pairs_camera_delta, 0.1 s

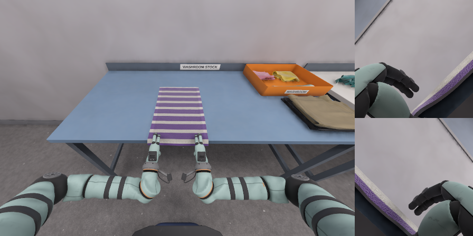R 93 114 573, 1 -31 95, 1 -95 -31, 45, tips 12 10 104, 18 68 105, 4 68 105. L -91 111 571, 2 -32 95, -1 95 32, 44, tips 13 -11 104, 17 -67 105, 3 -67 106. Base. Head 0 34. Camera 1296, 0 -69 -72

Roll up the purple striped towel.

R: position x=+0 y=+1 z=+0 grip=-10 thumb thumb_x=+0 thumb_y=+6 thumb_z=+0 index index_x=+0 index_y=-5 index_z=+0 middle middle_x=+0 middle_y=-5 middle_z=+0 | L: position x=+0 y=+1 z=+0 grip=-9 thumb thumb_x=+0 thumb_y=-5 thumb_z=+0 index index_x=+0 index_y=+5 index_z=+0 middle middle_x=+0 middle_y=+5 middle_z=+0 | base forward=+0 left=+0 turn_left=+0.0 | head pan=+0.0 tilt=-0.1
